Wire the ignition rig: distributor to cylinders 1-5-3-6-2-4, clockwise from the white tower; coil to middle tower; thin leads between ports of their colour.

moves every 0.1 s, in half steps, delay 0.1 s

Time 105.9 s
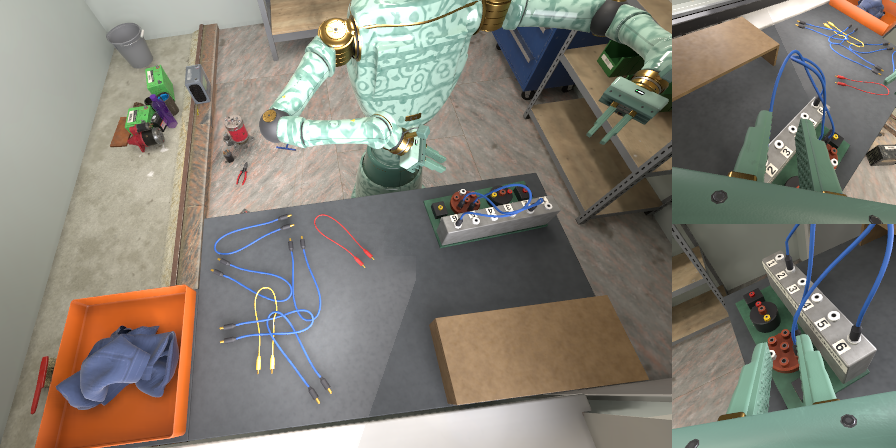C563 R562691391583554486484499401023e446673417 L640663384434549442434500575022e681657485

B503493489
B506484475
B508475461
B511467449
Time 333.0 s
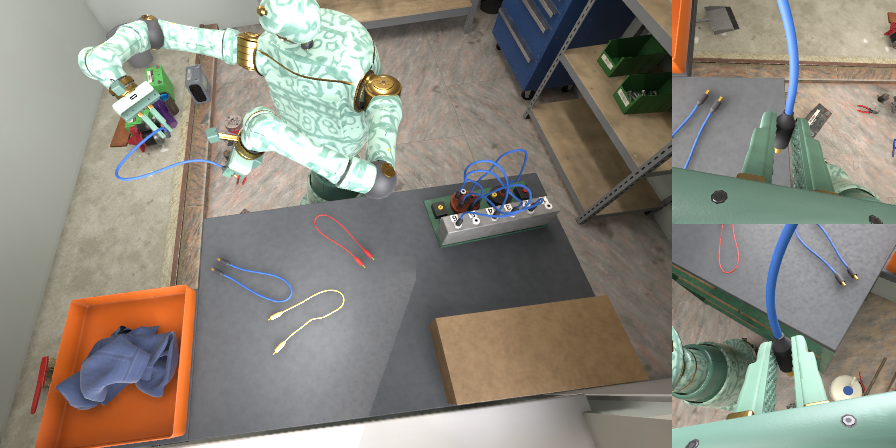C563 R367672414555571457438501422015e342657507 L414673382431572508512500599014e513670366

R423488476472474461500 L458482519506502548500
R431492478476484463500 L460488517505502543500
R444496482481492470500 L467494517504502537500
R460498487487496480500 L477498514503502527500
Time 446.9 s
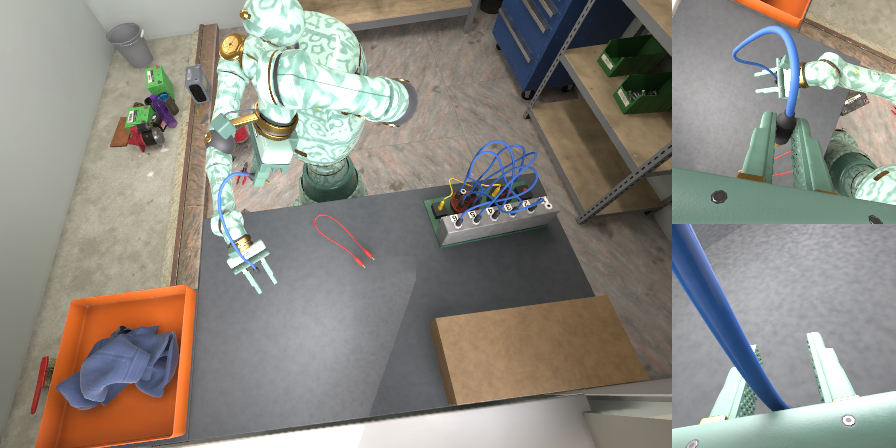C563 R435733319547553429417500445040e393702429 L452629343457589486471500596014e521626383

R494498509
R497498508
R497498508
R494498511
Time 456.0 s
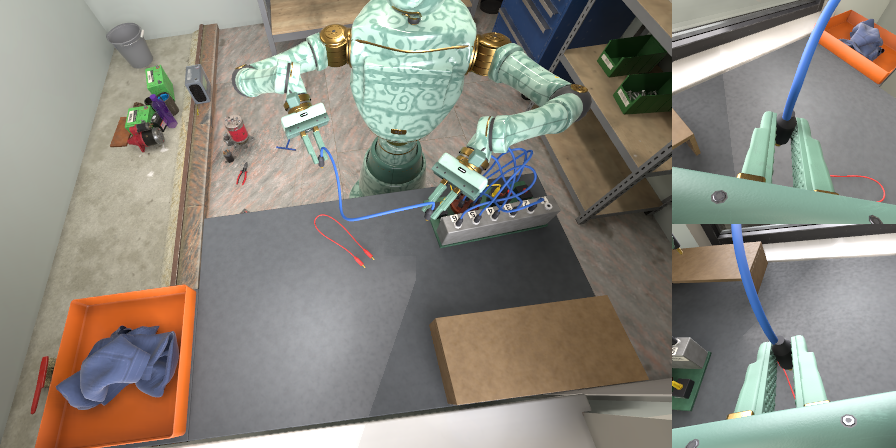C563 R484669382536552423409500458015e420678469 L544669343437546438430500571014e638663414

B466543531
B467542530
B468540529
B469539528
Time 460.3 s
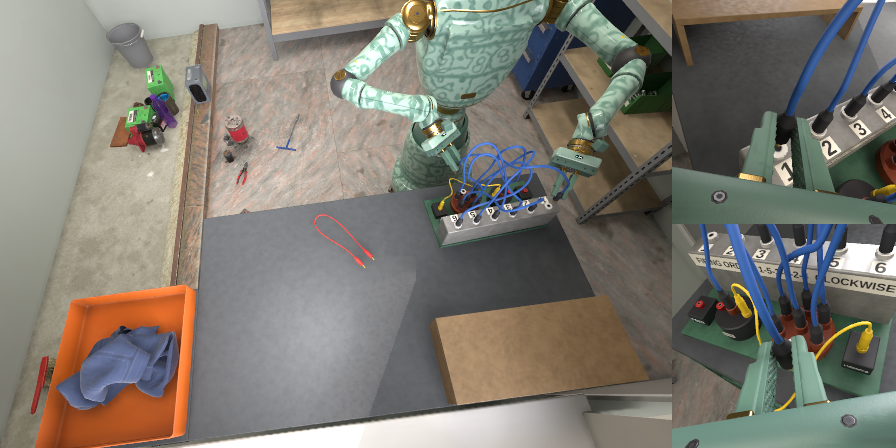C563 R582720408555556438425501434015e492699484 L643716376458547422412500548014e712687475

L496510499
R500500502 L496508499
L498508500500500498500
L498510500
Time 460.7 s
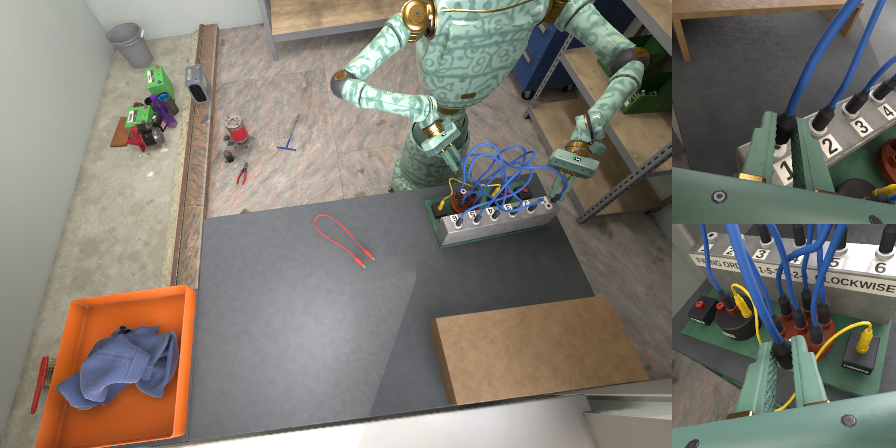C563 R582720408555556438425501434015e492699484 L642718376458548423412500548014e711688475

L500510500
L500510502
L502510502
L500510502
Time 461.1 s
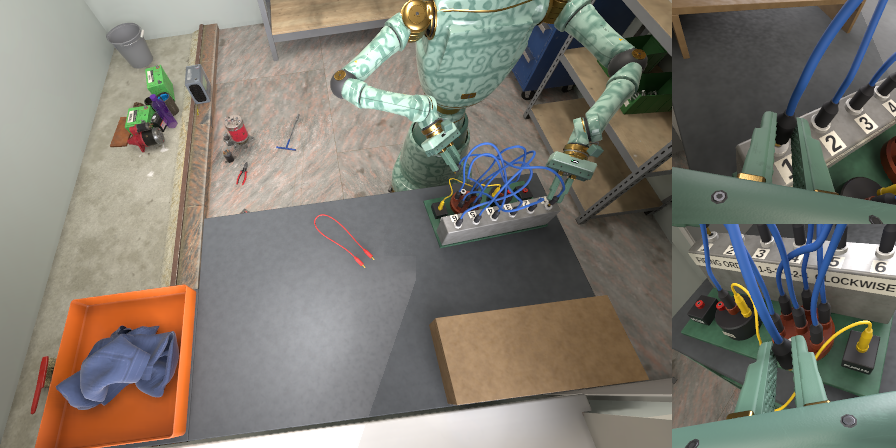C563 R582720408555556438425501434015e492699484 L642720375458548423412500548014e711690474

L502512502502500500500
L502516502
L502520502504500499500
L502526502507500497500
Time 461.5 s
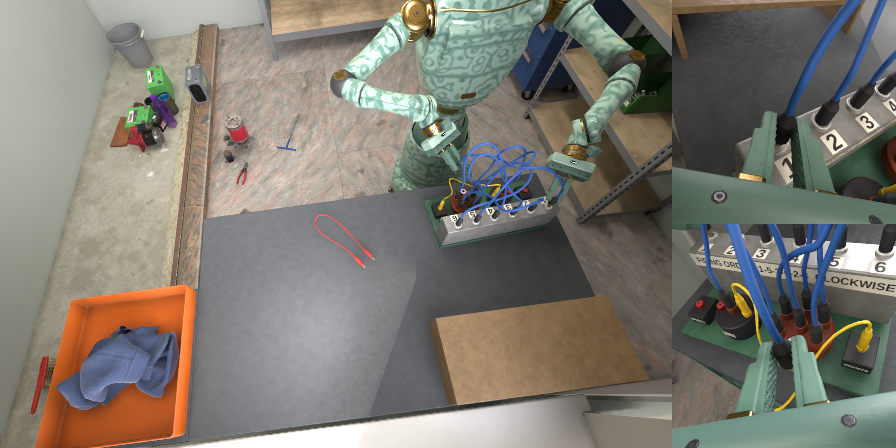C563 R582720409555556438425500434015e492699484 L642721375458547422412500548014e711691475

L502530502
R500500498 L502536502509498495500
L501540504511498496500
L503546505513500496500
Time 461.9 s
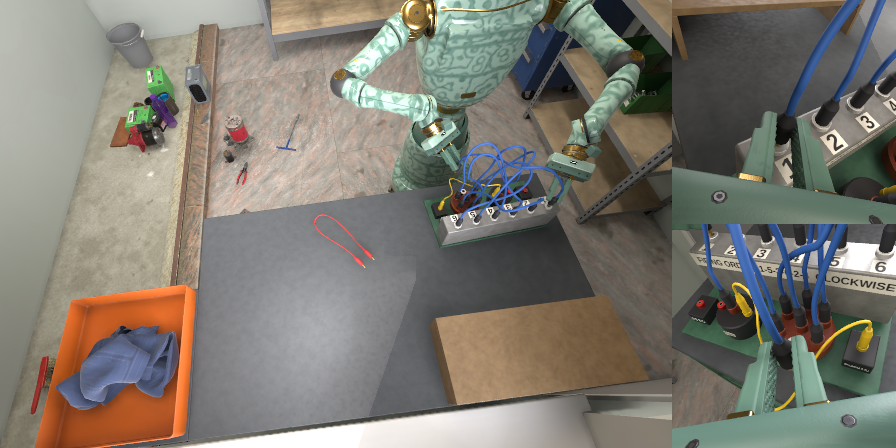C563 R582720409555555438425500434015e492699484 L642721375458546422412501548014e710691474

L503550505515500496500
L503538507
L503540507511498494500
L503546507513500494500
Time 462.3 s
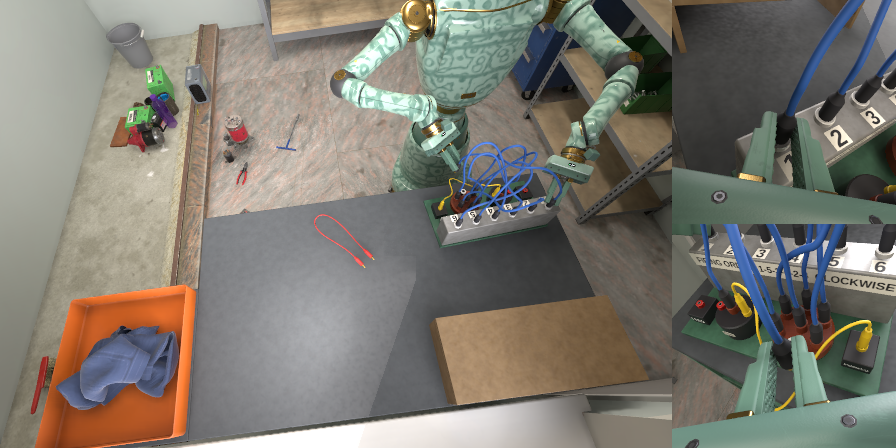C563 R582720409555555438425501434015e492699484 L642723375458548423412500548014e710692474

L503548507515500495500
L505552507
L505558507516498493500
L501502496500500500500
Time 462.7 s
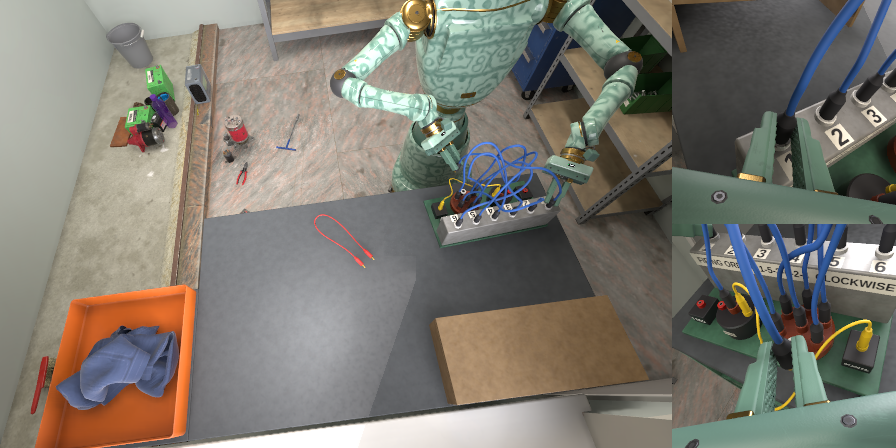C563 R582720409555555438425500434015e492699484 L642724375458548423412501548014e709692474

hold
hold
hold
hold
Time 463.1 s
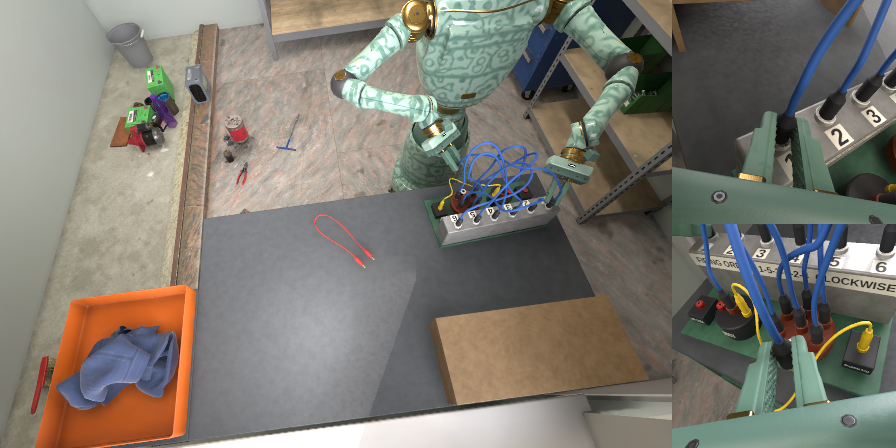C563 R582720408555556438425501434015e492699484 L642724375458548423413500549014e710692474

hold
L501500496
L501496496498500500500
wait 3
L500498500500500500500
hold
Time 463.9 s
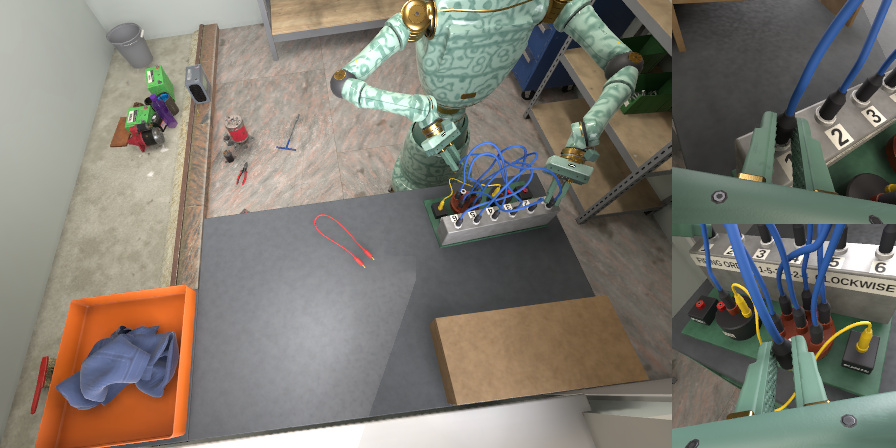C563 R582720409555556438425500434015e492699484 L642724375458548423413500549014e710692474

hold
hold
L500498502
hold
hold
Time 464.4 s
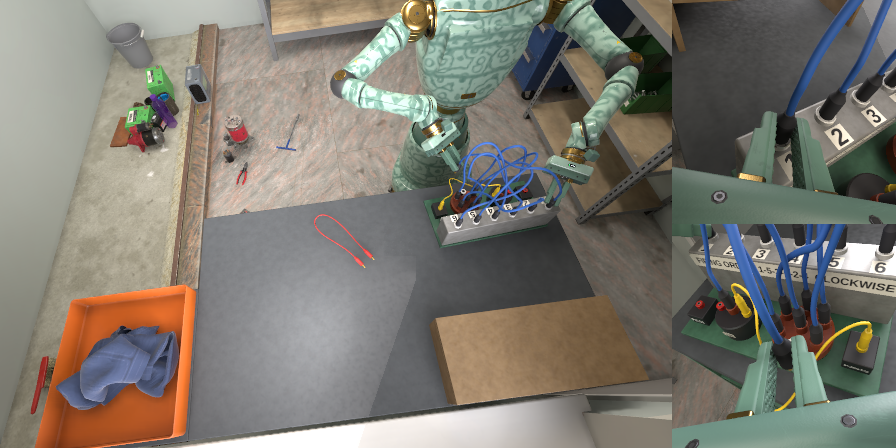C563 R582720408555556438425501434015e492699484 L642724375458549424413500549014e710692474

R500500502
L500498502500500500510
L500498502500500500508
hold
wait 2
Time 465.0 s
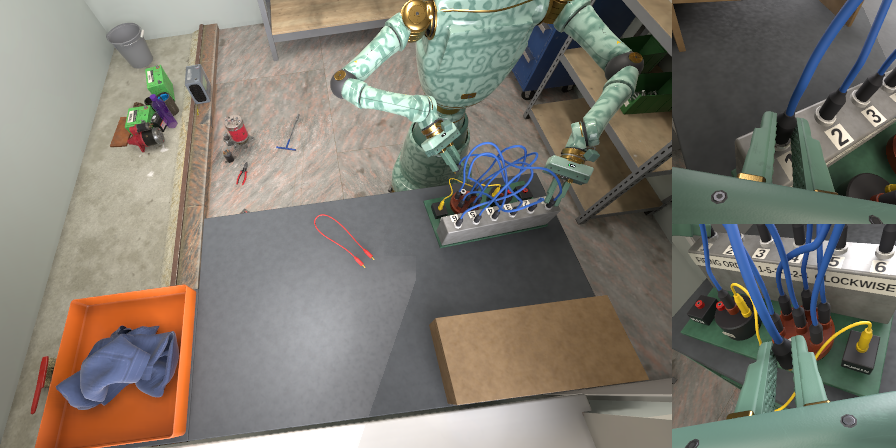C563 R582720408555556438425501434015e492699484 L642724375458549424413500549014e710692474

hold
L503500505
R502502498 L510496514498500500500
R507508493 L518490527
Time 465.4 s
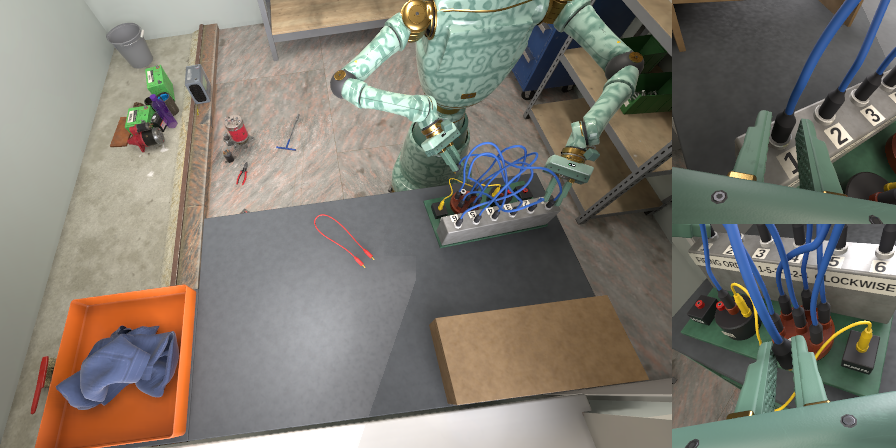C563 R582720408555556438425501434015e492699484 L642724376458548423413500549022e710692474

R520520479 L525474543
R530530465 L526458547500500502500
R531530463 L519448532
R526524470 L509448516
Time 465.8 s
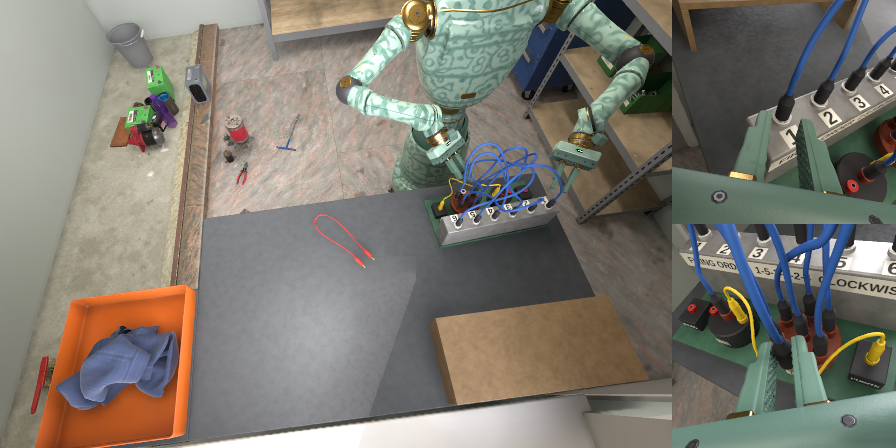C563 R587726403555556438425501434015e497703480 L647717384458547423412500548022e719690480

R516518480 L501454508
R508512491 L499468504
L500484502
R500500500500500502500 L500494500
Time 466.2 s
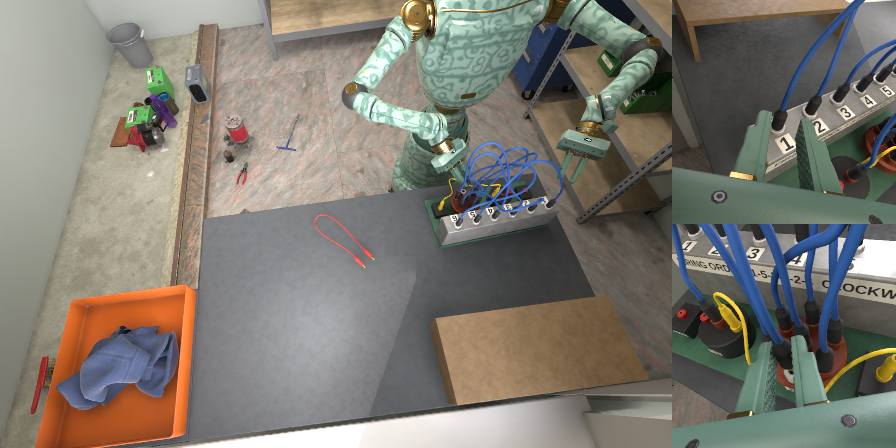C563 R590729399555556438425501434015e502706477 L648709386457547423413500549022e721685481

L500498500
hold
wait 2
R500502502498500498500
R499508504496500497500
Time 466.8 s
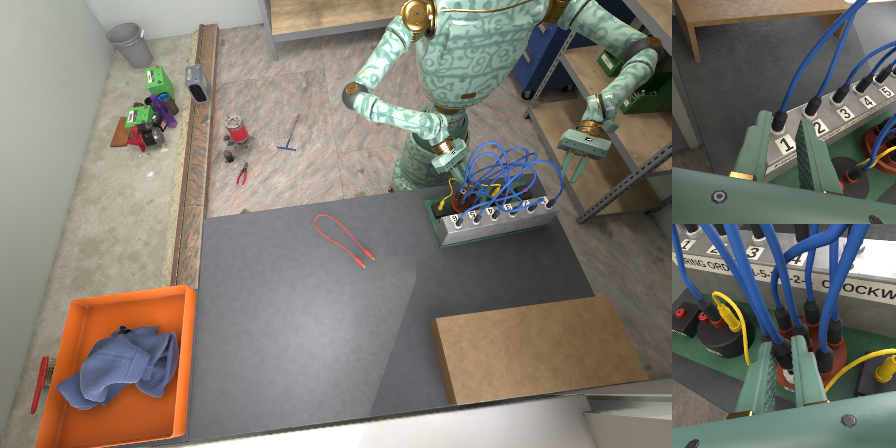C563 R590729399555556438425500434015e502706477 L648709385457547423413500549022e721685481

R499510504496500497500
R500508502
R500510502
R500510502
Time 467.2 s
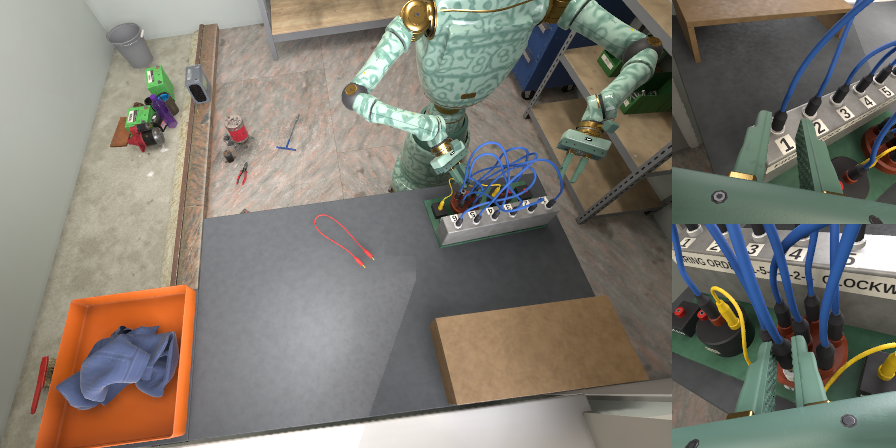C563 R590731399556554437425500434015e501707478 L648709385457547423413500549022e721685481

R500510500
R500510500
R500512502
R499516504
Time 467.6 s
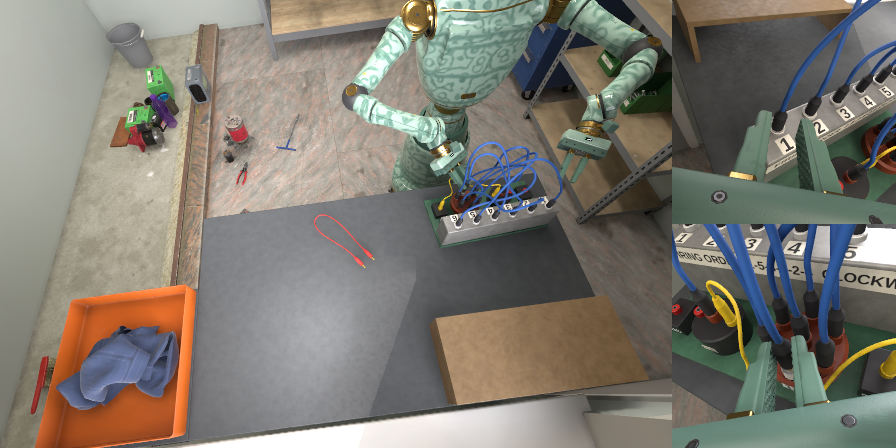C563 R590733399556553437425500434015e502709478 L648709386457547423413500549022e721685481

R499520504504500503500
R499518506506500503500
R497520506506500503500
R497524506508500503500
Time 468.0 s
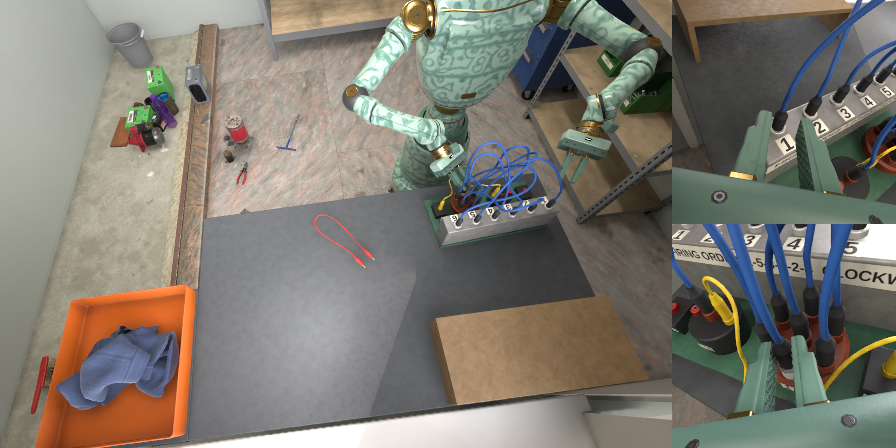C563 R590735398556553436425499434015e502710479 L648709386457547423413500549022e721685481

R497526506509500506500
R497530506
R497536506509500506500
R497540506511500506500
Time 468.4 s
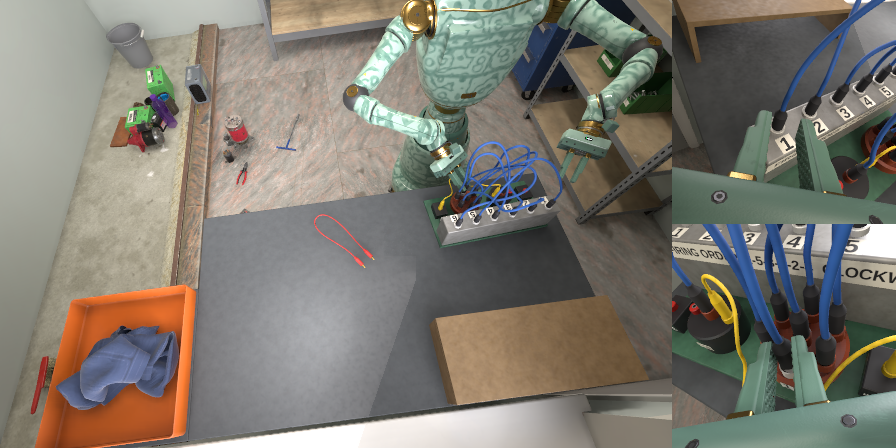C563 R590735398556553436425499434015e502710479 L648709386457547423413500549022e721685481

R497544506513500508500
R497546506
R497550508515500509500
R495554507
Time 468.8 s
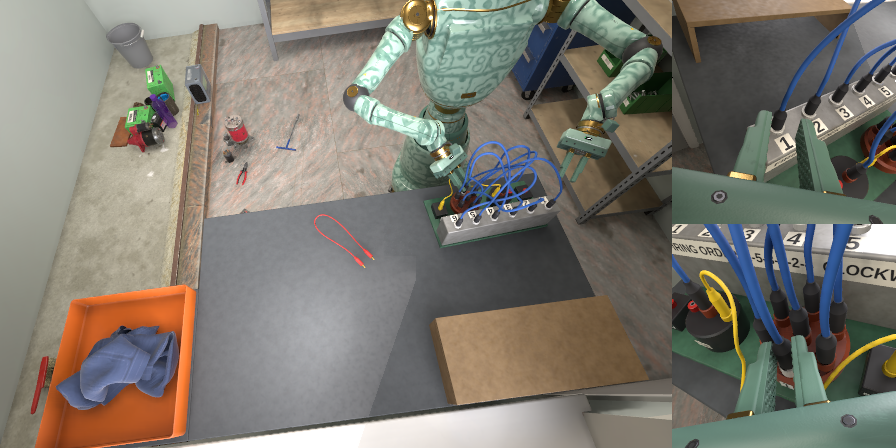C563 R590736398556553436425498433015e502710479 L648708386457547423413500549022e721685481

R499502496500500500500 L499502496
hold
hold
hold
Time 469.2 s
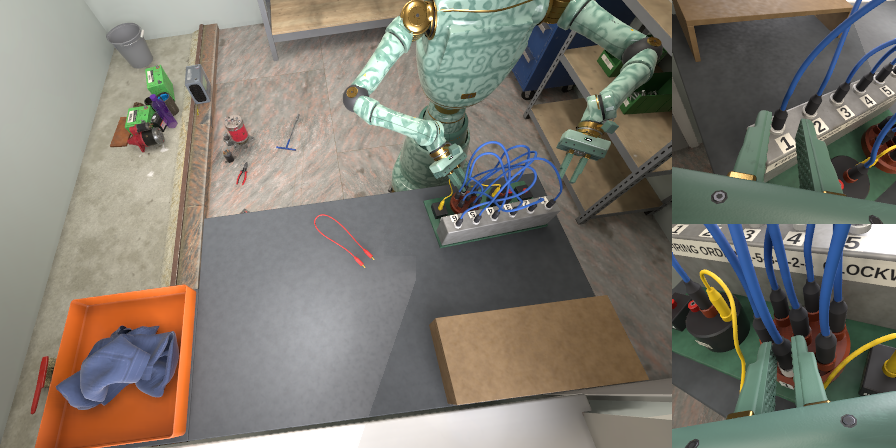C563 R590736398556553437426499433015e502710479 L648709385457548423413500549022e721686481

hold
hold
R498498498498500500500
R501494496
hold
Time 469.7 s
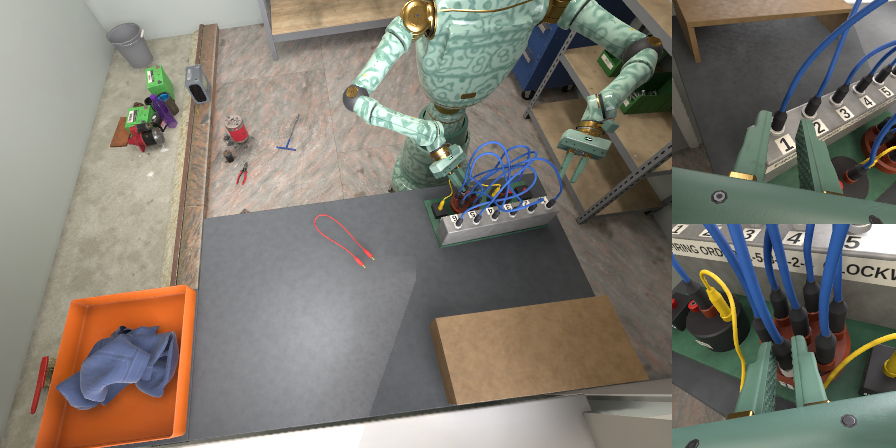C563 R590736398556553437426499433015e502710479 L648709386457547423413500549022e721685481

hold
hold
R500498500500500500500
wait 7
R500498502500500500510
R500498502500500500508
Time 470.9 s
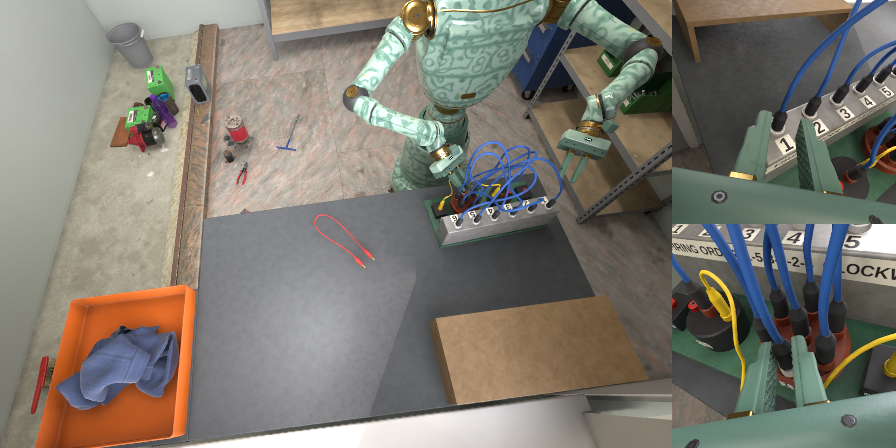C563 R590736398557553437426499433015e502710479 L648709385457547423413500549022e721685481

hold
R492498511498500500500 L501500516
R479492527 L503498539
R465476549498500500500 L505490566
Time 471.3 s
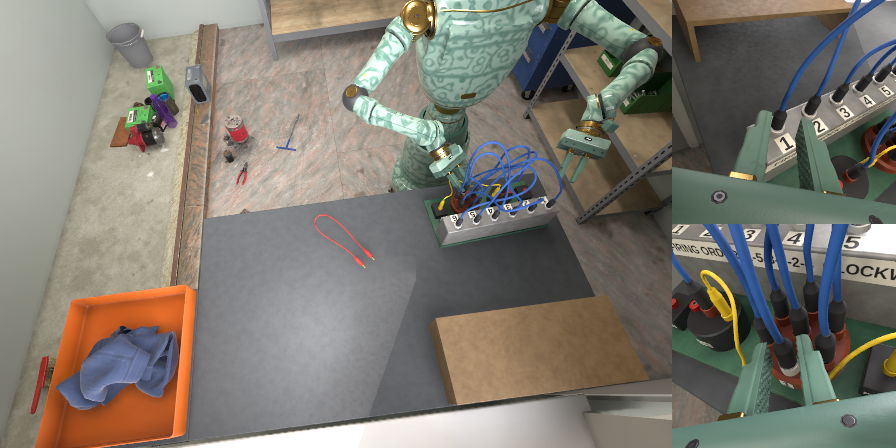C563 R590736399557553437426499433023e501710480 L648709387457548423413500549022e722685482

R454458565 L507484588500498500500
R454436565 L507476599
R460412556 L507466599500496500500e541478544
R470392542 L506458584502494500500
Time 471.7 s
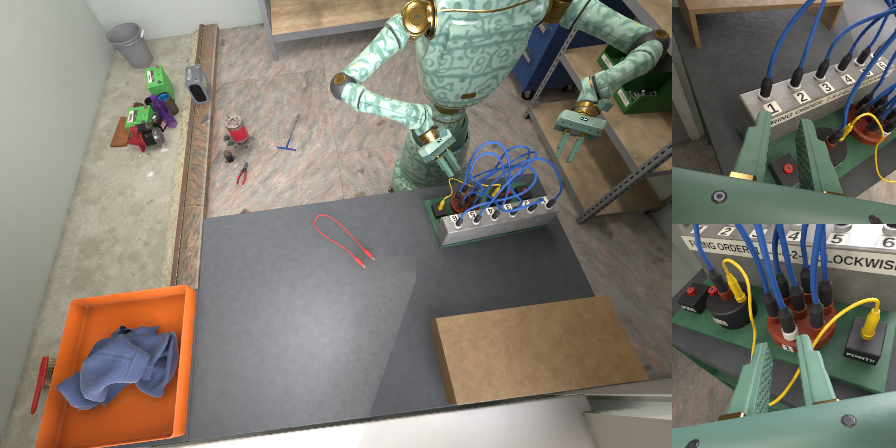C563 R580727411556552436426498433023e490703489 L650706404458547422412500548022e731685490

R481382527502498498500 L504454568502494500500
R491388515 L502456545
R497404508500498500500 L502462525500498500500
R500426502e502472486 L500470510
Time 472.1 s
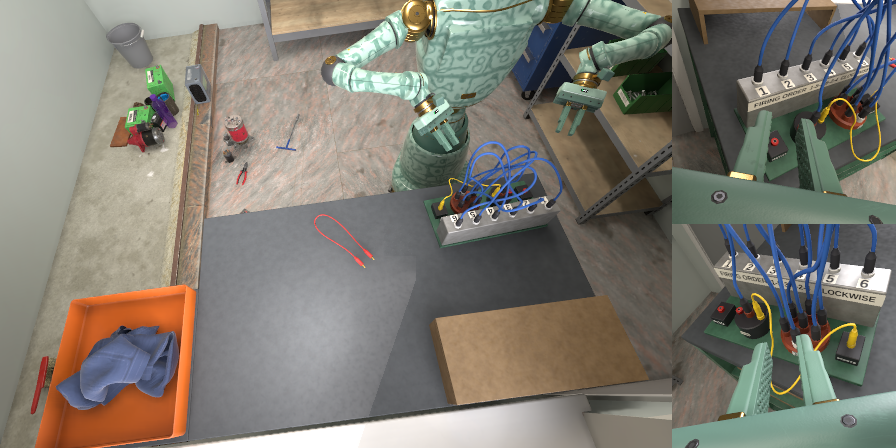C563 R576703418557552437426499433023e485692492 L651696419461547421410500544022e736680496

R500448500 L499478504
R500470500 L500486500
R500486500
hold
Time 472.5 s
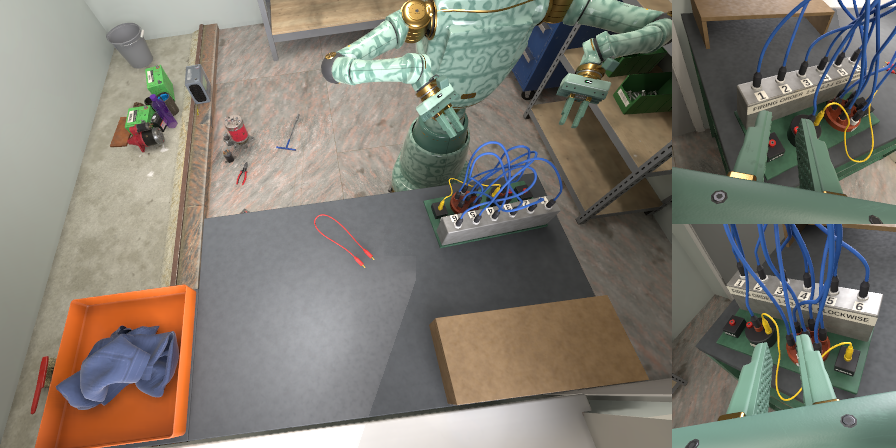C563 R576691419557552437427499432023e486687490 L651691421462547421410500544022e737677496

hold
L497498504502500500500
L486494510507494497500
L470490519511488494500
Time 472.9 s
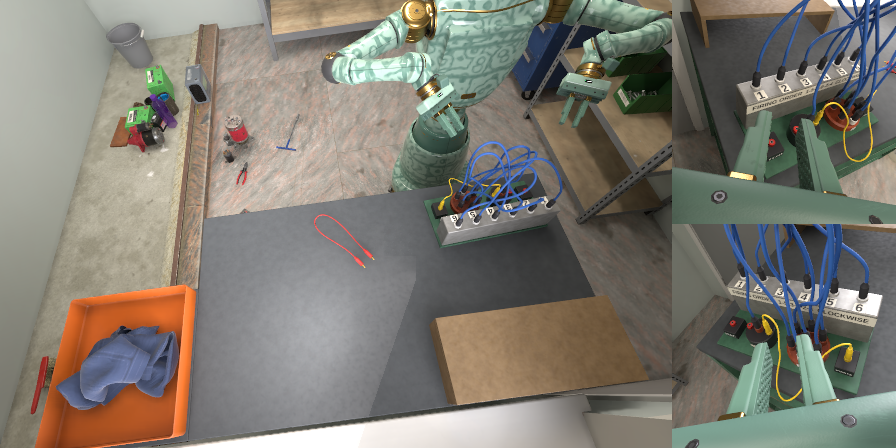C563 R576691419558552437427499432023e486687490 L651691421462548421410500543022e736677496

L452486532519482493500
L440484540524476492500
L442486541524476492500
L451490536523478494500
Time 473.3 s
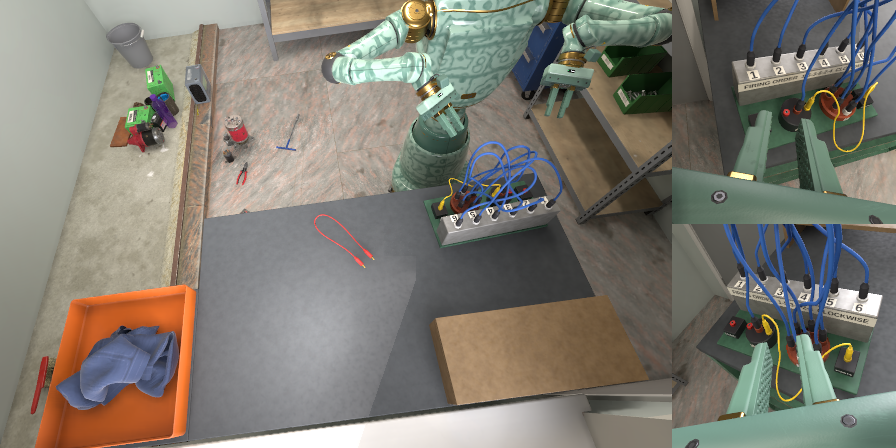C563 R575691418557552437427499432023e486687490 L640688428477561424404500529022e726667485

L463492528519482495500
L474494520513488496500
L488496510
L497498504
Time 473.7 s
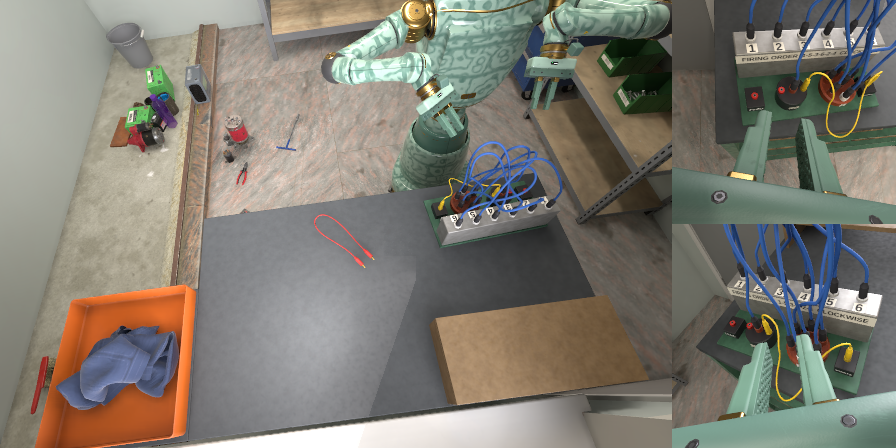C563 R575691418558552437427499432023e486687490 L633687434488571430402500517022e712656478

hold
hold
hold
B501497500
B504491500
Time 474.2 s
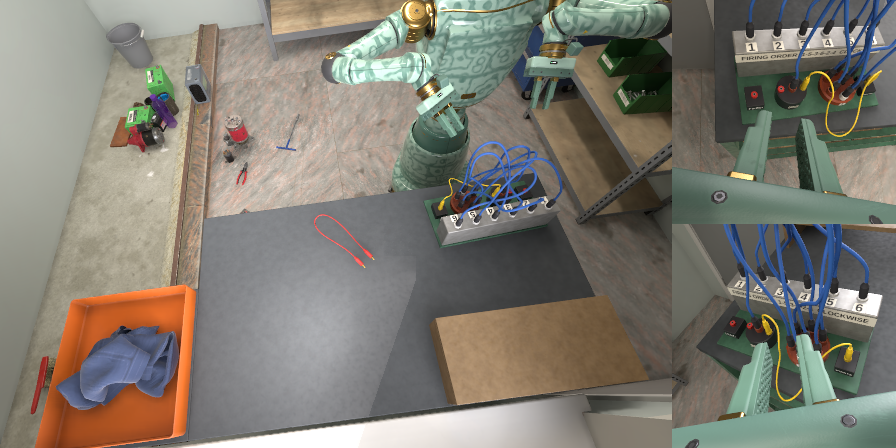C563 R575691418558552437427499432023e486687490 L633687434488571430402500518022e712656478

B506485500
B508479500
B511473500
B513468501
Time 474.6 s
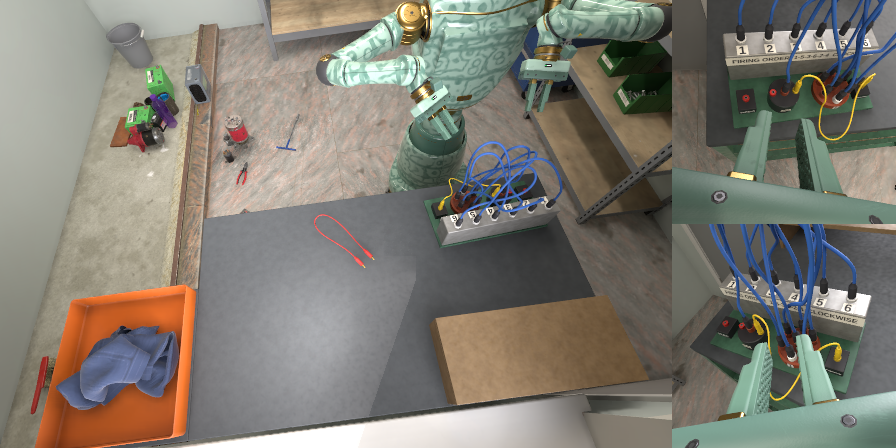C563 R568691415557552437427499432023e477687485 L626687430487571430402500518022e703656473

R498500500 B515463501
B517457500
B519453500
B521449500
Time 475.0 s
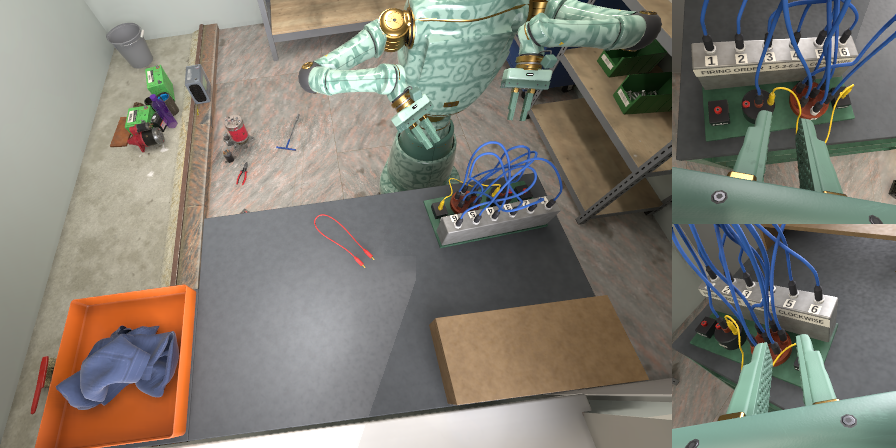C563 R555690407557552437427499432023e465687478 L612687423488571430402500518022e690656466

B523445500
B524442501
B524439501
B525437500
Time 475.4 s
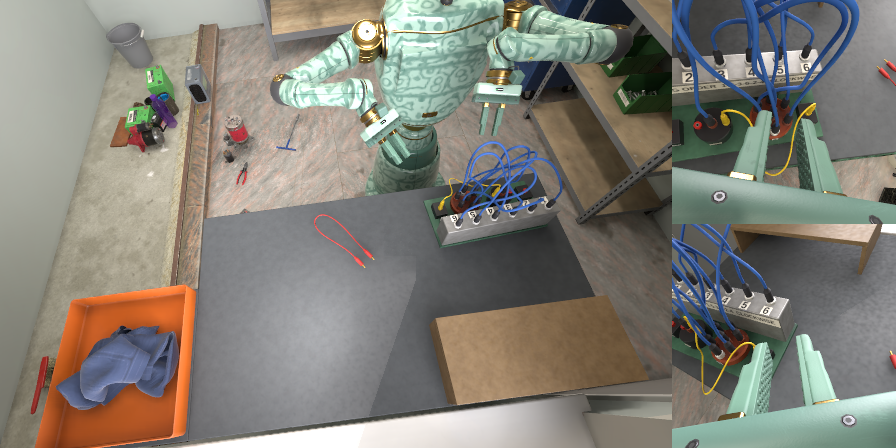C563 R532691395558552437427499432023e442687466 L589687410488571430402500517022e668656454

B526435500
B527434501
B527433501
B527434500
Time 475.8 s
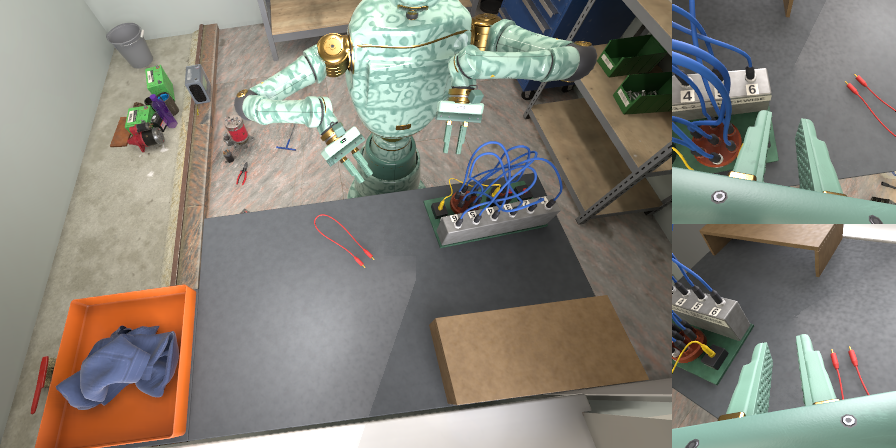C563 R505691380558552437427499432023e415687451 L562687396488571430401500517022e640656440

B527435500
B526436501
B525437501
B524439500
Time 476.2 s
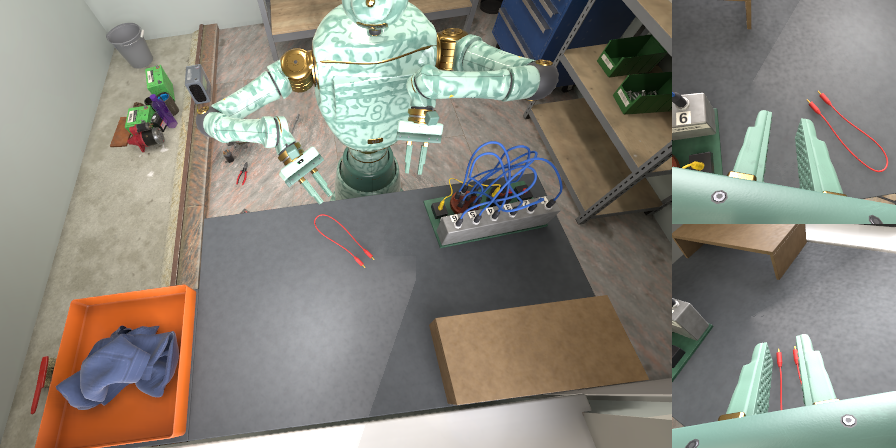C563 R477691365558552437427499432023e387687436 L534687381488571430401500517022e613656425

B523443500
B522446500
B521449501
B519454501
